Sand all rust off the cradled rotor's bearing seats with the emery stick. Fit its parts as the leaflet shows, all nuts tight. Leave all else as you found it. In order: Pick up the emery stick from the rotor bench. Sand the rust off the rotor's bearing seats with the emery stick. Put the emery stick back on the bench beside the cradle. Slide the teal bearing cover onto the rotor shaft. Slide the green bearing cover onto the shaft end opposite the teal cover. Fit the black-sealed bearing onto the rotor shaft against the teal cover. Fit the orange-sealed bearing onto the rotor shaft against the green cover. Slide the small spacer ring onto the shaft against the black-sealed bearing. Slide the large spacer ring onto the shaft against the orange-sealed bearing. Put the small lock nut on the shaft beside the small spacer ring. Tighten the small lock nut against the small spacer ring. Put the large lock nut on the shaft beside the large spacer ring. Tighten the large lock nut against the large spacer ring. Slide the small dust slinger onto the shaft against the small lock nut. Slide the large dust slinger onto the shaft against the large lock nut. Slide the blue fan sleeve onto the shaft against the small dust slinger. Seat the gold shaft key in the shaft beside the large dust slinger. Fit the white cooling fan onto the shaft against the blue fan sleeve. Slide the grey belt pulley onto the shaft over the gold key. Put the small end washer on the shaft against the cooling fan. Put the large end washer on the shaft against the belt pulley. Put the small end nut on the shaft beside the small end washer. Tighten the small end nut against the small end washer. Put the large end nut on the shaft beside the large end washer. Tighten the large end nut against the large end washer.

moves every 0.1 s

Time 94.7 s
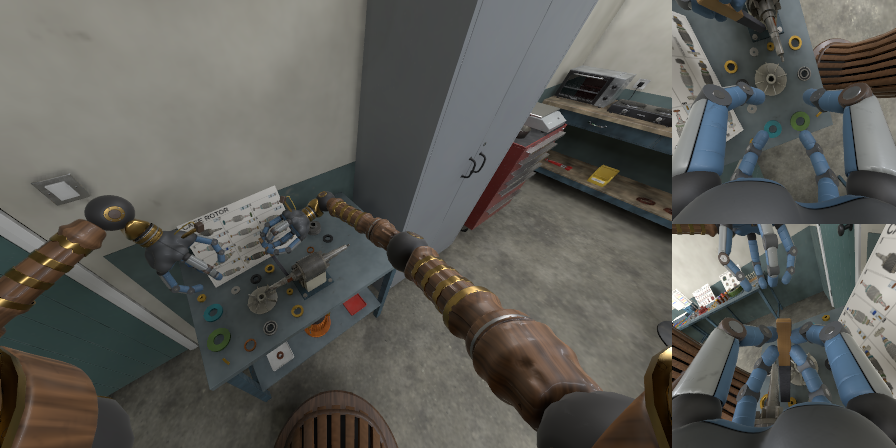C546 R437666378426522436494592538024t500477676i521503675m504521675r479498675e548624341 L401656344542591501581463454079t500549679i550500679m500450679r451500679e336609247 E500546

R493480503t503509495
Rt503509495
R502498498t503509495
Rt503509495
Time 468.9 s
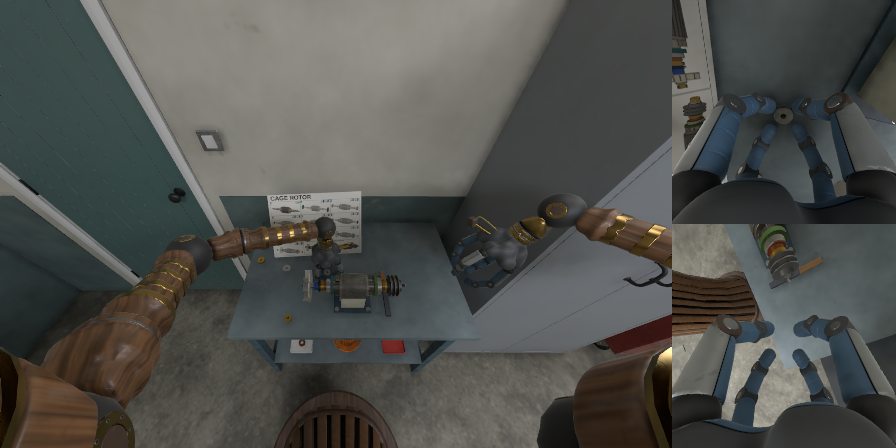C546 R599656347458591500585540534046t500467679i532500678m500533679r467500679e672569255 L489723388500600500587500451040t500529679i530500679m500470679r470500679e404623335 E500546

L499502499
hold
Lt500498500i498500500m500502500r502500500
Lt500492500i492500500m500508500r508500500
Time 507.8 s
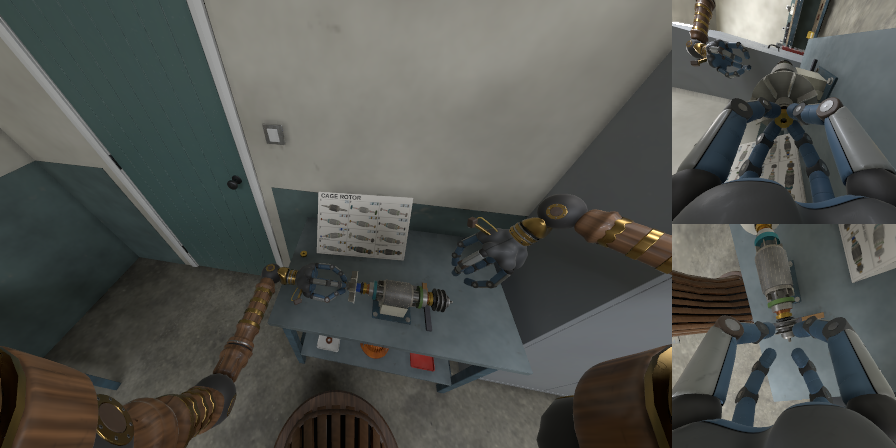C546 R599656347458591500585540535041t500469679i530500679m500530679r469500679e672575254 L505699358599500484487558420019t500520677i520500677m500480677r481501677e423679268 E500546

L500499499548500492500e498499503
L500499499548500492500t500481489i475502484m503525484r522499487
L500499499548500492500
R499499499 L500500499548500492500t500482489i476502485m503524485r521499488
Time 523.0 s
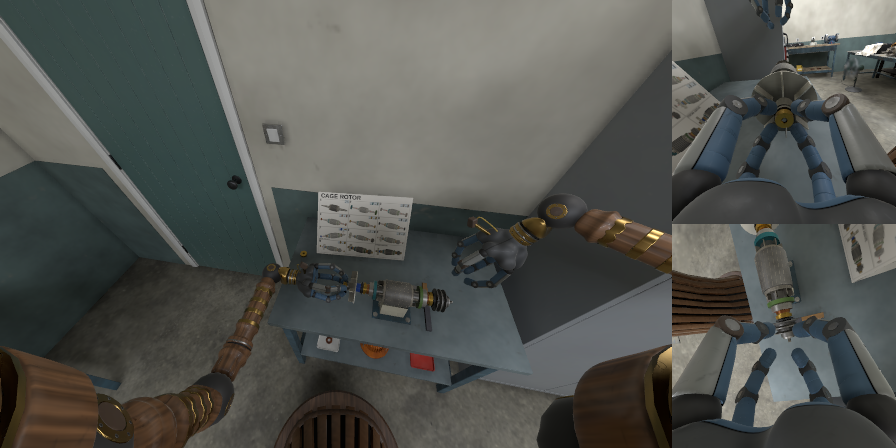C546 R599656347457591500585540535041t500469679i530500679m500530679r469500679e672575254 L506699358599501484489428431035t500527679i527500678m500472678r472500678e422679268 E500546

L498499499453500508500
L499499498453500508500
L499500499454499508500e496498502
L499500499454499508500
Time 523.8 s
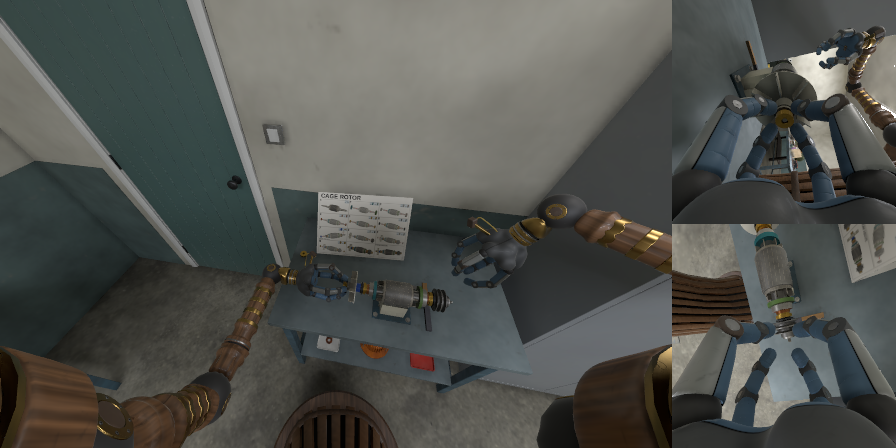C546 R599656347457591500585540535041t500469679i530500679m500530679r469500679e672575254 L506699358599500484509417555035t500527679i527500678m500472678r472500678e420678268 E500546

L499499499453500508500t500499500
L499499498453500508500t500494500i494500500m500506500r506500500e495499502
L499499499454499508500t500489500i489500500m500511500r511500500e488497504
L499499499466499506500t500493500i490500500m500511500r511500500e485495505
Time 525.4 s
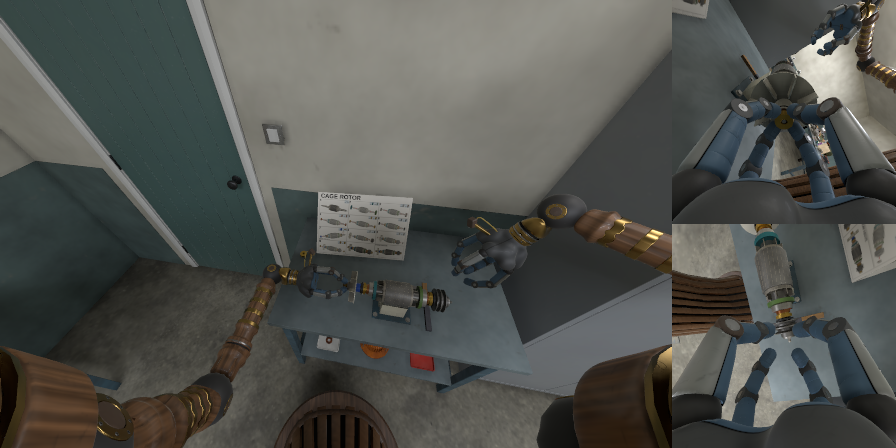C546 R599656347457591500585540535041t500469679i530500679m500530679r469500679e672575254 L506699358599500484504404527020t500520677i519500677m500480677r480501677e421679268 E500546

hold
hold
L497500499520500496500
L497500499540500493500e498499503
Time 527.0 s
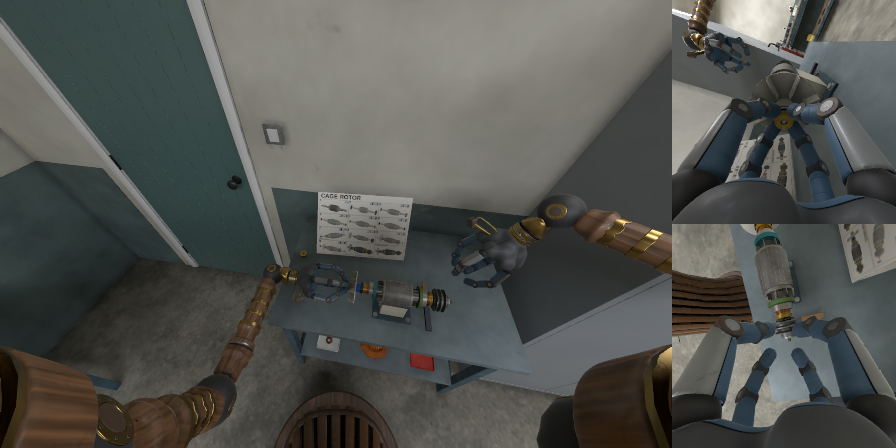C546 R599656347457591500585540535041t500469679i530500679m500530679r469500679e672575254 L506699358599500484485543411020t500519677i520500677m500480677r480500677e423679267 E500546

L497500500548500491500
L497500500548500492500
L497500500548500492500e498500502
L497499500548500492500
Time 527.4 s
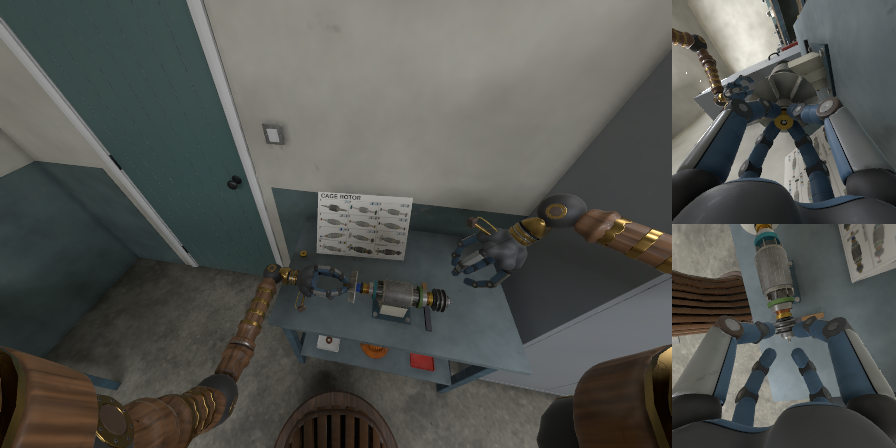C546 R599656347457591500585540535041t500469679i530500679m500530679r469500679e672575254 L506699358599500484494592461020t500519677i520500677m500480677r480500677e424679268 E500546

L497499500544500493500t500488493i482500490m500517490r517500490
L497499500526500495500t500496498i495500497m500505497r505500497
Lt500501500i501500500m500499500r499500500
L497499500500499500500t500501500i501500500m500499500r499500500
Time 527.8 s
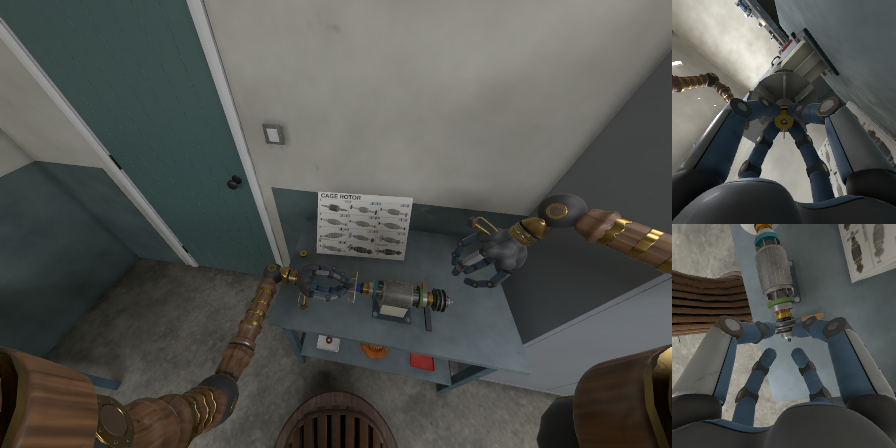C546 R599656347457591500585540535041t500469679i530500679m500530679r469500679e672575254 L506699358599500483500600500024t500521678i522500678m500478678r478500678e424679268 E500546

L497499500493499502500t500502500i501500500m500499500r499500500
L498499499477500504500t500502499i501500499m500498499r498500499
L499500499461500506500t500503499i502500499m500497499r497500499e494498504
L499500499454500508500r497500500
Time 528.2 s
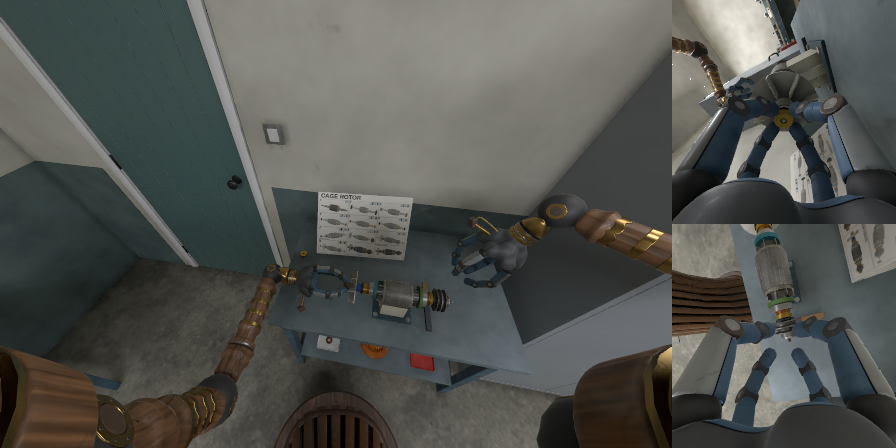C546 R599656347457591500585540535041t500469679i530500679m500530679r469500679e672575254 L506699358599500484493591459029t500524677i524500677m500476677r476500677e424679267 E500546

L498500499453500508500t500501500m500499500
L500499498453500508500i501500500
L500499498454500508500t500502501i502500501m500499501r499500501
L499499499454500508500i503500501m500498501r498500501e495498504
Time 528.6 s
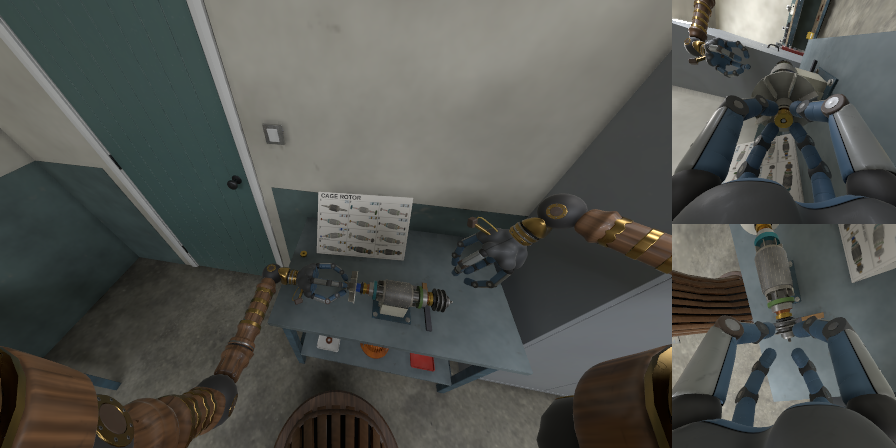C546 R599656347457591500585540535041t500469679i530500679m500530679r469500679e672575254 L506699358599500484485541410031t500526678i525500678m500475677r474500678e424679267 E500546

L499499499453500508500t500502501m500498501
L499500499453500508500m500498501
L499500499453500508500t500501501
L499499499453500508500e495499503
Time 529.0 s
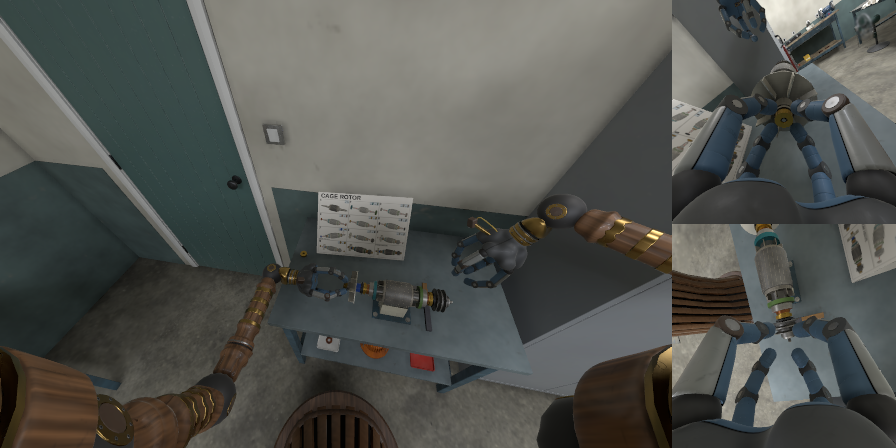C546 R599656347457591500585540535041t500469679i530500679m500530679r469500679e672575254 L506699358599501484485469406035t500527679i527500678m500473678r473500678e423679268 E500546

L499499499454500508500r499500500
L499499499454499508500
L499499499453499508500
L499499498453500508500e495498503
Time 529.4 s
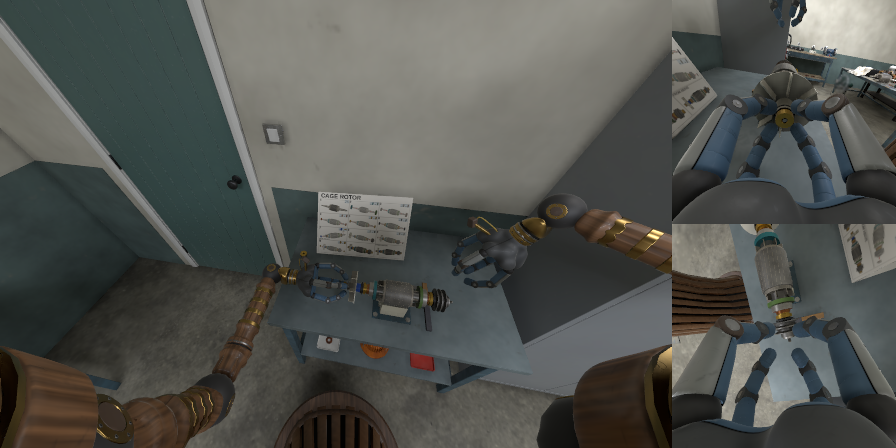C546 R599656347457591500585540535041t500469679i530500679m500530679r469500679e672575254 L506699358599501484492414450035t500527679i527500678m500473678r472500678e422679268 E500546

L499499498454500508500
L498500499454499508500
L499500499453499508500
L499499499453500508500e494498504
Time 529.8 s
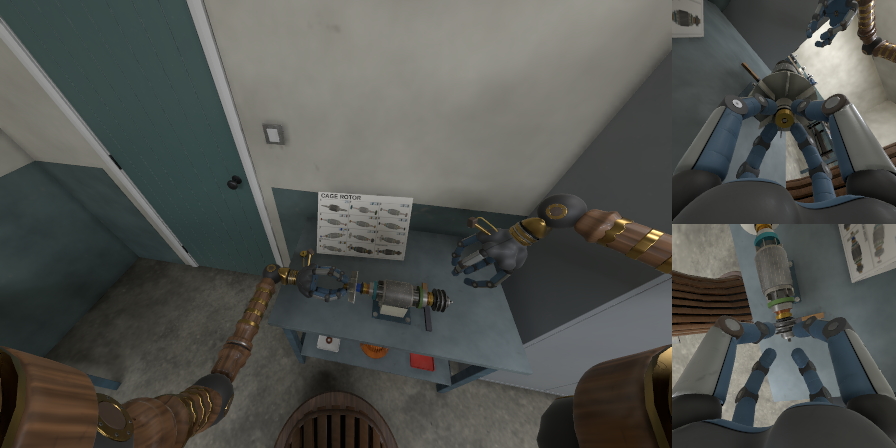C546 R599656347457591500585540535041t500469679i530500679m500530679r469500679e672575254 L506699358599500484503402519035t500527679i527500678m500473678r472500678e421679268 E500546

L499499499454500508500
L498499499458500507500
L499499499475500504500
hold
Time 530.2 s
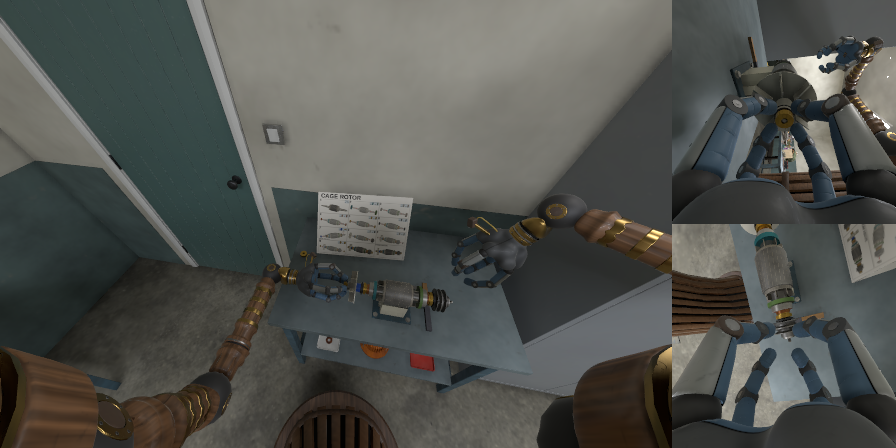C546 R599656347457591500585540535041t500469679i530500679m500530679r469500679e672575254 L506699358599500484511423563035t500527679i527500678m500473678r472500678e420678268 E500546

hold
L499499498497500500500
L499499498480500503500
L499499499463500507500t500497500i499500501m500501501r501500501e494498503
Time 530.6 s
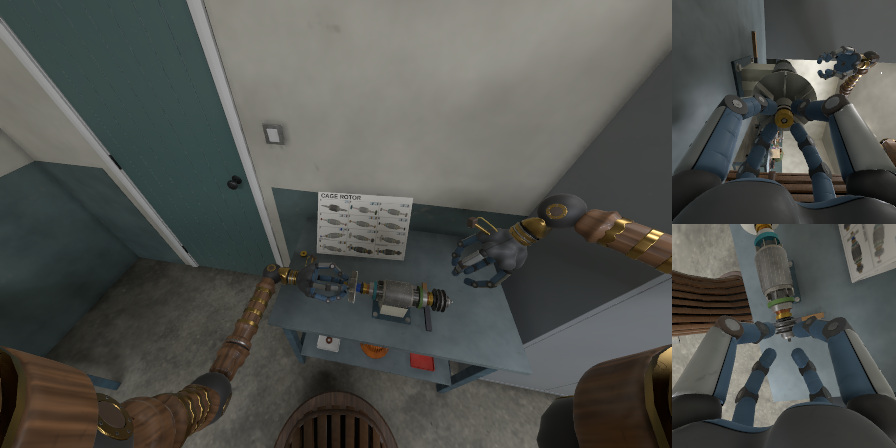C546 R599656347457591500585540535041t500469679i530500679m500530679r469500679e672575254 L506699358599500484513438577035t500527679i527500678m500473679r472500678e420678268 E500546

L499499499455500508500t500492500i493500501m500507501r507500501
L499500499455500508500t500489500i489500500m500512500r511500500e490497504
L500500499470500505500t500496498i494500497m500506497r506500497
L499499499489500502500t500490494i486500492m500514492r514500492
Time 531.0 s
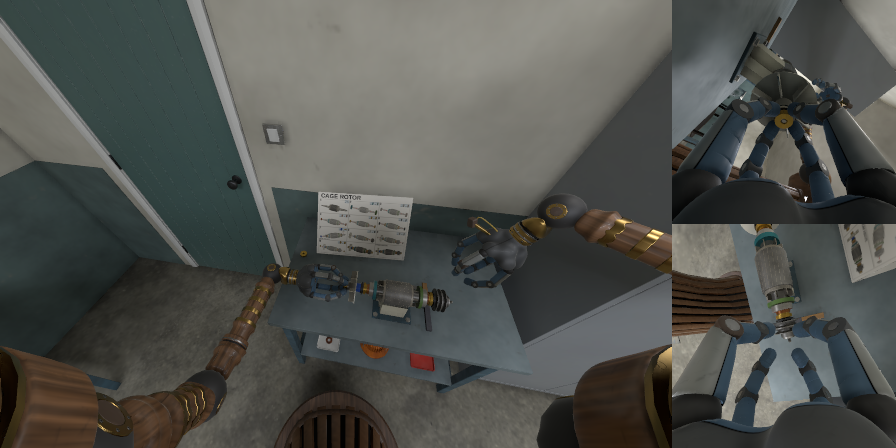C546 R599656347457591500585540535041t500469679i530500679m500530679r469500679e672575254 L506699358599500484516485598023t500521680i521500680m500478680r478500680e417677269 E500546

Lt500484489i477500485m500524484r523500485
L498499499504500500500t500481489i474499484m499527483r526500484
L497499499519500497500
L497499499537500493500e501499501
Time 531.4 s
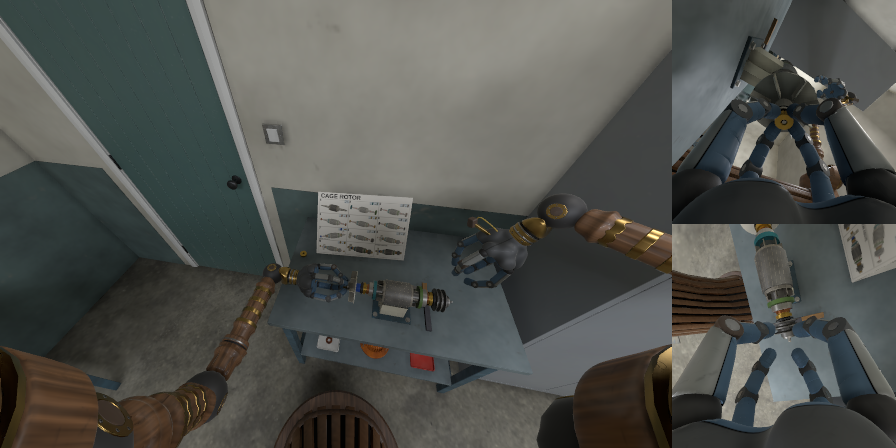C546 R599656347457590500585540535041t500469679i530500679m500530679r469500679e672575254 L506699358599501484516468594020t500519678i519499677m498480678r479501678e417678269 E500546

L498499499546500491500i476502485m502526484
L497499499548500491500
L497499499549500492500e501500501
L498499499549500492500
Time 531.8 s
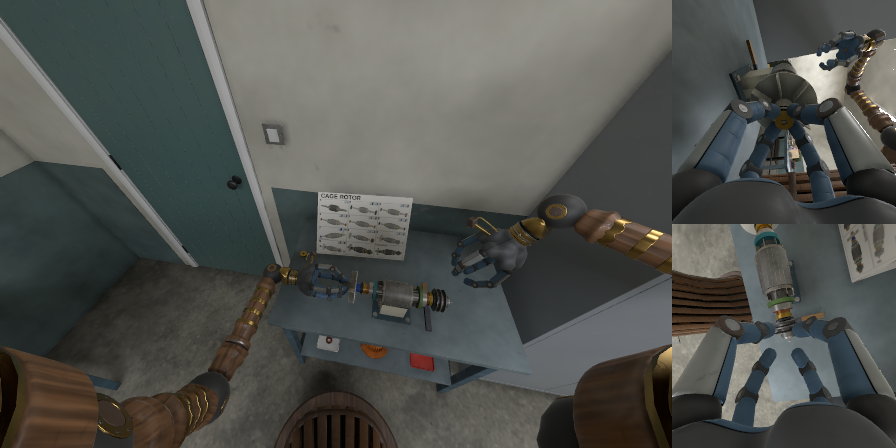C546 R599656347457591500585540535041t500469679i530500679m500530679r469500679e672575254 L506699358599501484509413549020t500519678i519499677m498480678r479502678e419678268 E500546

L497500499548500491500i476503485r525497484
L497500499548500491500
L498500499548500492500e499500502
L497500499548500492500
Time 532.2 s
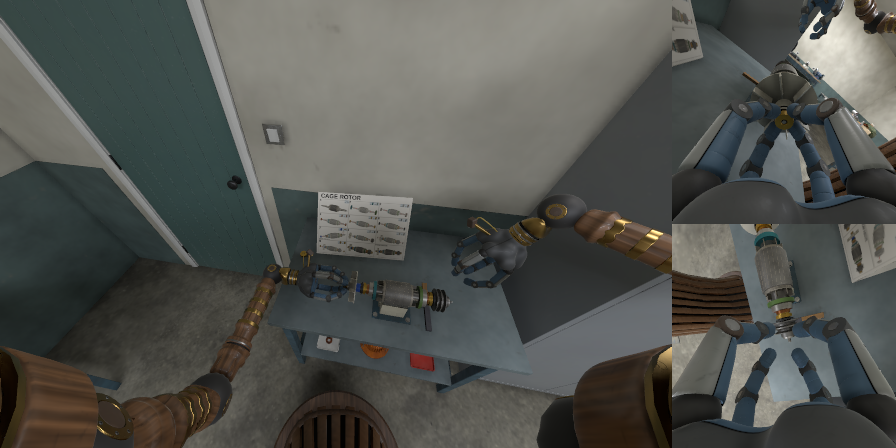C546 R599656347457590500585540535041t500469679i530500679m500530679r469500679e672575254 L506699358599500484497402480020t500520678i519499677m498480678r480502677e420678268 E500546

L497500499548501492500t500482489i476504485m504525484
L497500499548501492500
L497500499548500491500
L497500499548500491500r525496485e499499502
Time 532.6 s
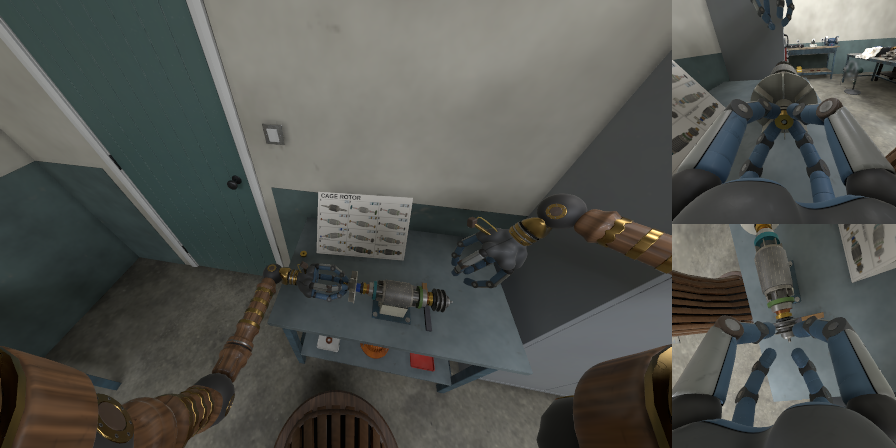C546 R599656347457591500585540535041t500469679i530500679m500530679r469500679e672575254 L506699358599500484487440421020t500520678i519499677m499480678r480502677e422679268 E500546

L498500499549500492500
L497500500548500492500
L497500500541500493500
L498500500534500494500i476506485m505525484r524495485
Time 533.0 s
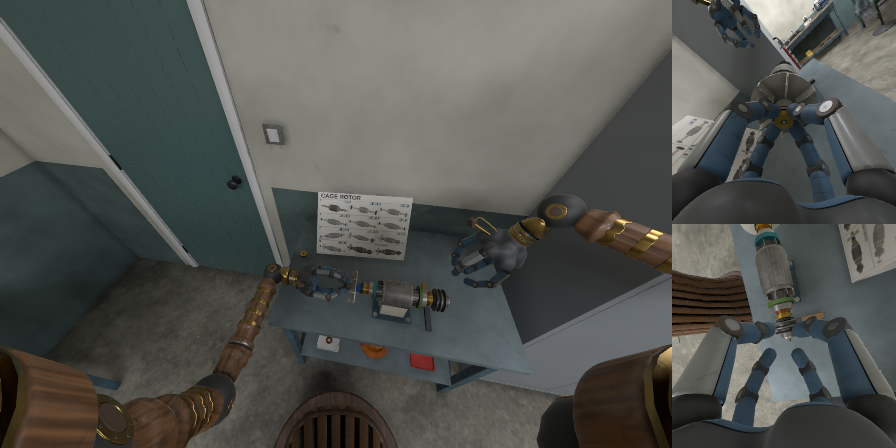C546 R599656347457591500585540535041t500469679i530500679m500530679r469500679e672575254 L506699358599500484484501401020t500519678i519499677m498480678r480502677e423679268 E500546

L498500500530500495500e497499502
L497500500528500495500
L497500500528500495500
L498500500529500495500i476507485m506525484r524493485
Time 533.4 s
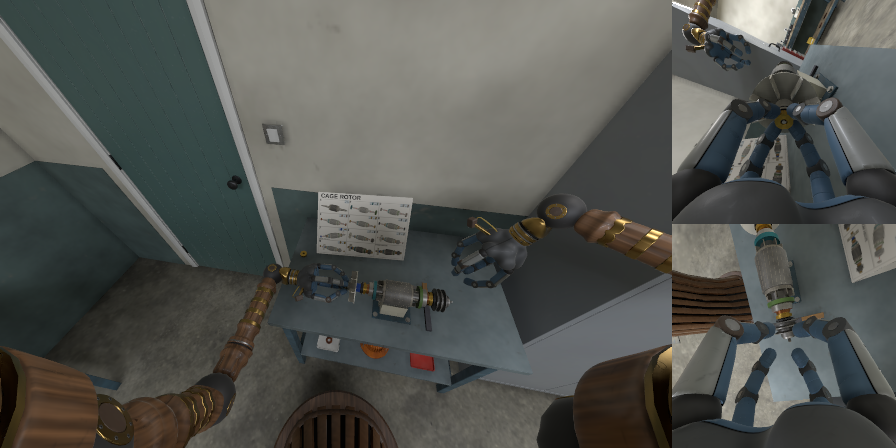C546 R599656347457591500585540535041t500469679i530500679m500530679r469500679e672575254 L506699358599500483485537408020t500519678i519499677m498480678r480502677e423679268 E500546

L498500500529500495500
L497500500528499495500
L498500500528499495500i476508485
L498500500528500495500t499484491i479507487m504522487r520496488e497499502
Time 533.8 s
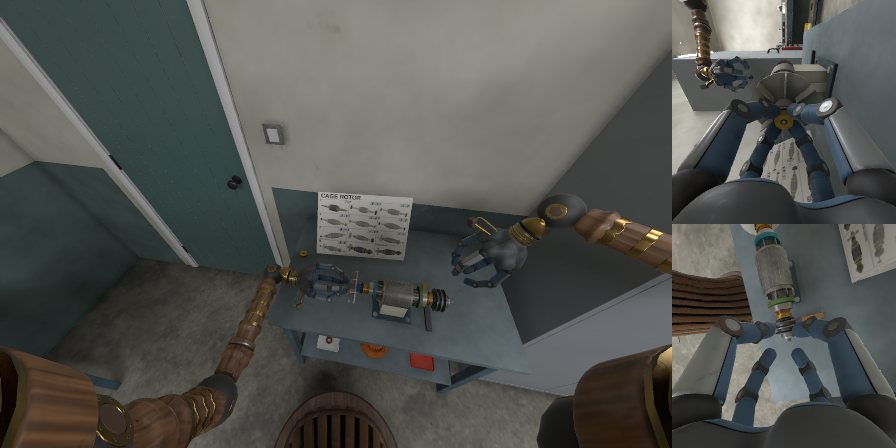C546 R599656347457591500585540535041t500469679i530500679m500530679r469500679e672575254 L506699358599500484489575435020t500519678i520499678m497480678r480502677e424679268 E500546

L497500500519500497500t500493496i491503495m503509495r509497495
Lt500501500i501500500m501500500r500499500
Lt500501500m502499500r499499500
L498499500499500500500t500502500i501501500m502499500r498499500
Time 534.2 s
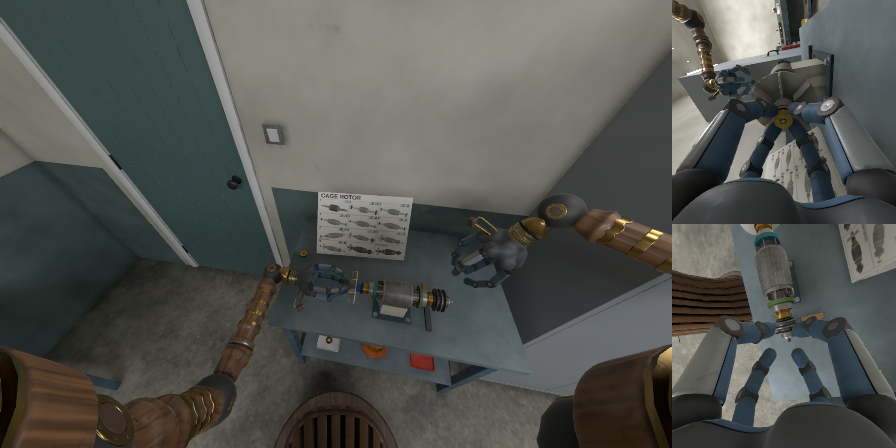C546 R599656347457591500585540535041t500469679i530500679m500530679r469500679e672575254 L506699358599500484491582443024t500522678i523497679m497478678r479502678e423679268 E500546

L498499499t500502499i501501499m501498499r498499499
Lt500503499i502501499m500496499r496500500
L499499498500500500500i502501499m500497500r497500500
hold
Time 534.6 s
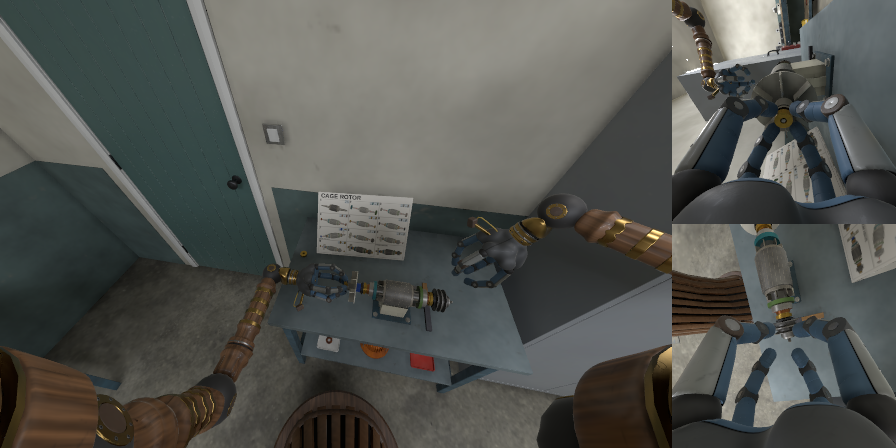C546 R599656347457591500585540535041t500469679i530500679m500530679r469500679e672575254 L506699358599500484490581442030t500525678i524499678m498475678r476502677e423679268 E500546

Lt500502501i502501501m501499501r498499501
Lt500502501i502501501m501498501r498499501
Lt500502501i502501501m501498501r498499501
Lr498499501
Lt500499501i499500501m501501501r500499501
Lt500493500i494500500m501507500r506500500
Lt500489500i489500500m501511500r511500500
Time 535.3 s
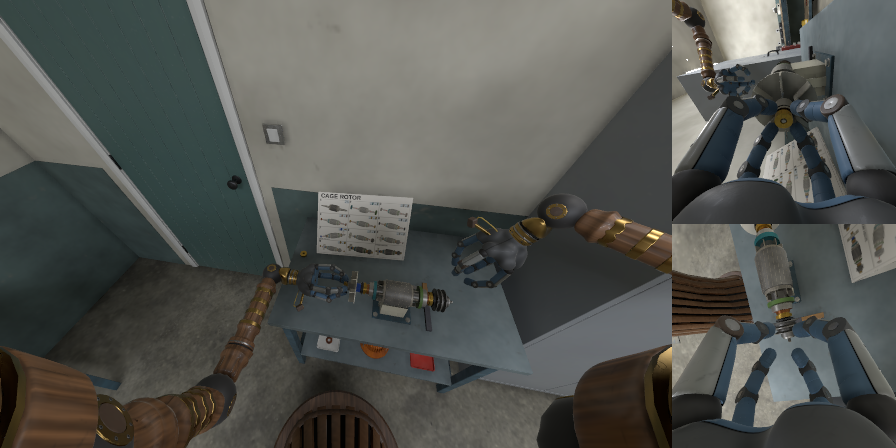C546 R599656347457591500585540535041t500469679i530500679m500530679r469500679e672575254 L506699358599500484490581442033t500526679i526500679m500473679r473500679e423679268 E500546

Lt500495498i492500497m500508497r508500497
Lt500490494i483500491m500517490r516500491
Lt500482487i473500481m500528481r526500482
L499499499501500500500t500480487i471500480m500530480r528500481
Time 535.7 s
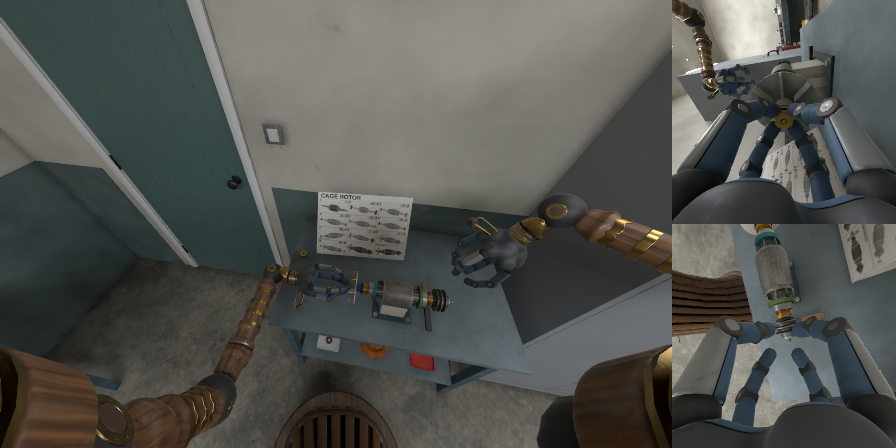C546 R599656347457591500585540535041t500469679i530500679m500530679r469500679e672575254 L506699358599500484490581442021t500520678i521500679m499479679r480500678e423679268 E500546

L498499500507500499500t500481488m501529481
L498500500514500498500i472502482r527499482
L498500500518500497500r527498483
L498499499519500496500m504529482r527496483
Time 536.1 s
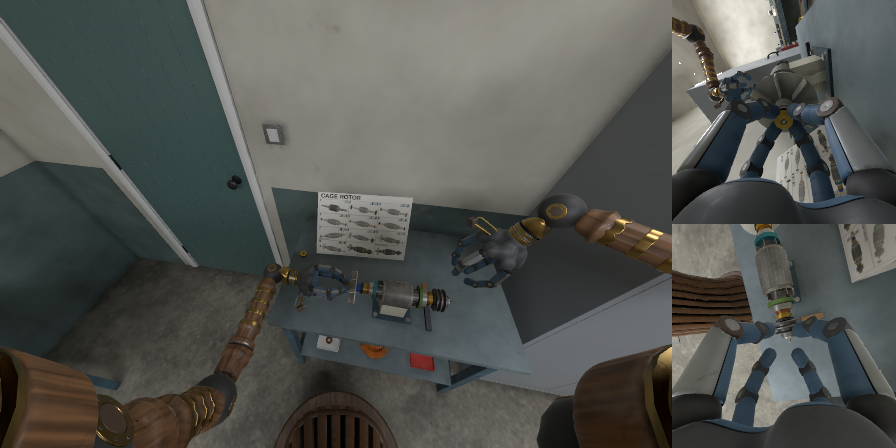C546 R599656347457591500585540535041t500469679i530500679m500530679r469500679e672575254 L506699358599500484492588453020t500520677i520498678m498480678r480503677e423679268 E500546

L498500499519500496500
L498500500518500497500i472505482r527494483
L498499499513500498500t500482489m506529481
Lt500485491i476504485m504525484r523496486
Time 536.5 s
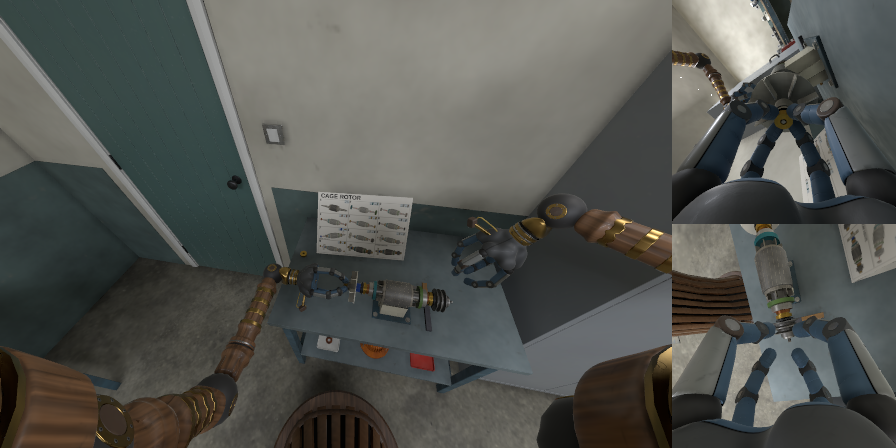C546 R599656347457591500585540535041t500469679i530500679m500530679r469500679e672575254 L506699358599500483496598479019t500519677i519496678m496480678r481504677e424679268 E500546

L497499499500499500500t500493497i490503495m503511495r510497495
L497499500497499501500t500501500i501500500m501500500r500499500
L498499500497500501500i501500500m501499500r499499500
Lt500501499i502500499m501498499r499499499
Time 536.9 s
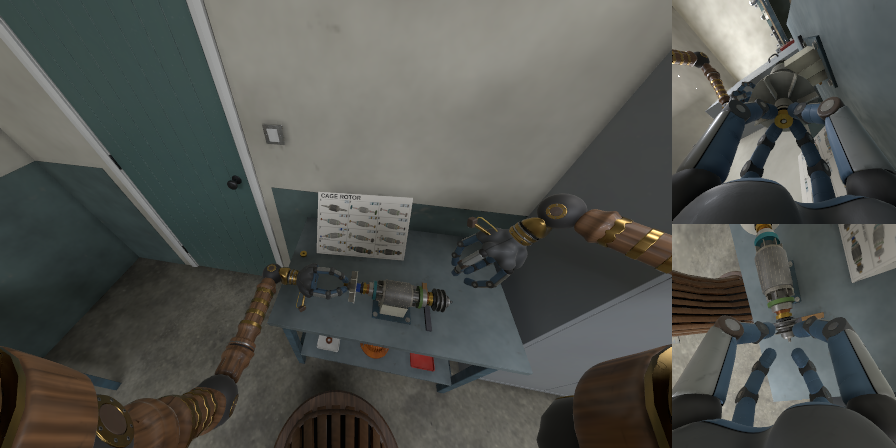C546 R599656347457591500585540535041t500469679i530500679m500530679r469500679e672575254 L506699358599501484496597477023t500521678i522496678m496479679r479504678e424679267 E500546

Lt500501499i501500499m501498499r498499499
Lt500503500i503500500m500497500r497500500
Lt500503500r497500500
Lt500502500i502501500m500497500
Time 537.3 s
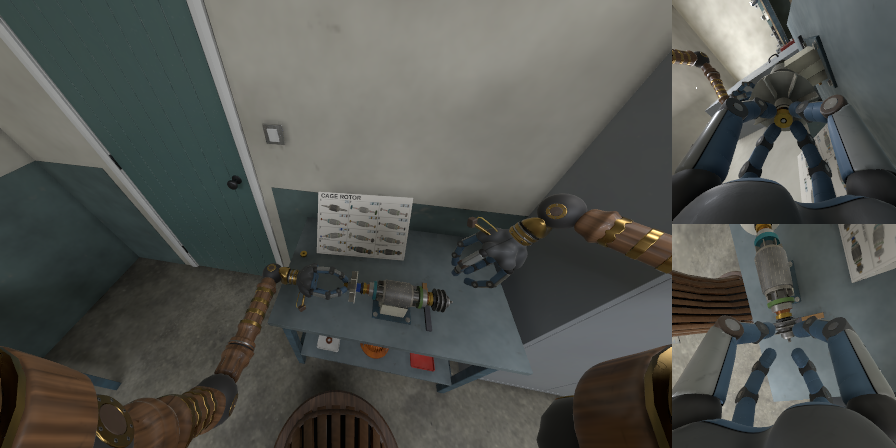C546 R599656347457591500585540535041t500469679i530500679m500530679r469500679e672575254 L506699358599501484496597477029t500524677i524496678m496476678r476503677e424679267 E500546

Lt500502501i502502501m502497501r498498501
Lt500502501i502503500m503497500r497498501
Lt500502501i502503501m503498501r497498501
Lr498498501
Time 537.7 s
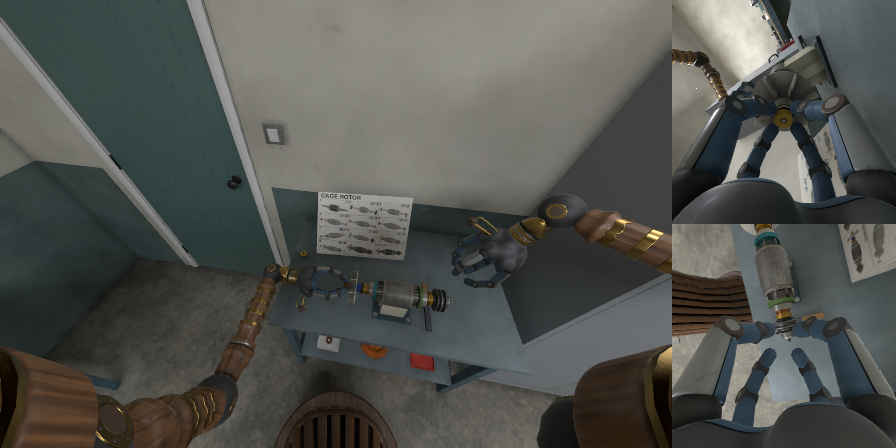C546 R599656347457591500585540535041t500469679i530500679m500530679r469500679e672575254 L506699358599501484496597477033t500526678i526498678m499473678r474502678e424679267 E500546

Lt500503501i503501501m501498501r497499501
Lt500504500i504501500m500496500r496499500
Lt500504500m500497500r496500500
hold
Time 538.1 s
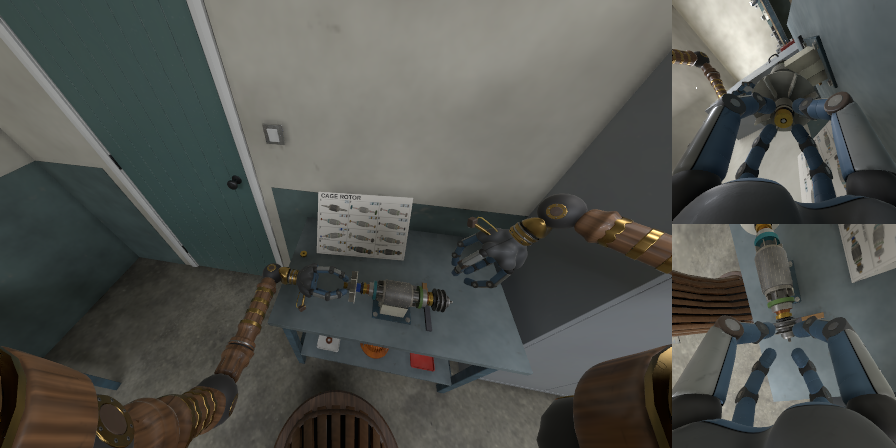C546 R599656347457591500585540535041t500469679i530500679m500530679r469500679e672575254 L506699358599501484496597477042t500531679i530500679m500469679r469500679e424679267 E500546

hold
L496500499i501500500
R498499499 L493500500
R490502503500500499500 L490499500
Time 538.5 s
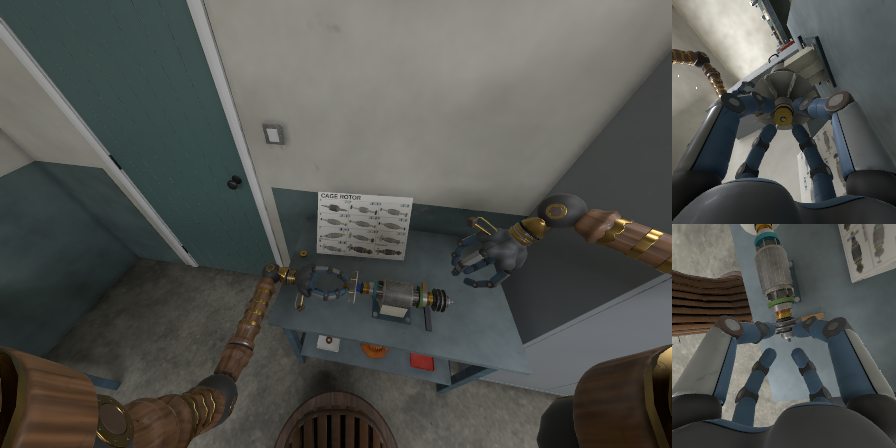C546 R598656348458591500585540534041t500469679i530500679m500530679r469500679e672575254 L504699358599501484496597477042t500531679i531500679m500469679r469500679e424679268 E500546

R479506508500501498500 L489499501e492497504
R467511514500501497500 L485499508498500500500
R457515518500502496500e492501546 L480499517495501500500
R452517521500502495500 L477498529490502500500
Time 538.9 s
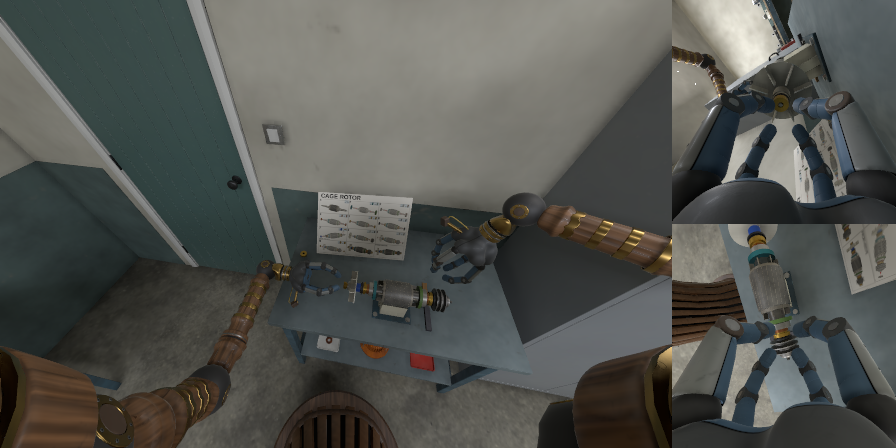C546 R583662354462593500588536532041t500469679i530500679m500530679r469500679e669576268 L497699364599500483495596471042t500531679i531500679m500469679r469500679e418677272 E500546

R453516521500502495500 L477497541486502500500
R454516520500503496500 L479497546484501500500
R455515519501503496500e479506551 L481496546484501501500
R457515517501502496500e477506549 L482495543484501502500
